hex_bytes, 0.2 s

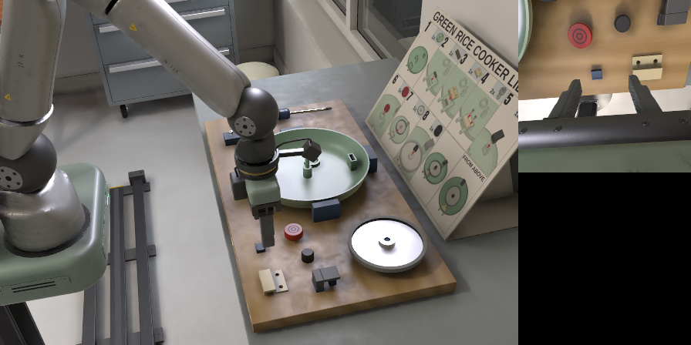R -43 687 763, 0 100 0, 19 0 -98, 62. Camera 778, -4 60 80, 100 7 0

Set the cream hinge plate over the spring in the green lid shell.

7BF9F988D8008008006FA
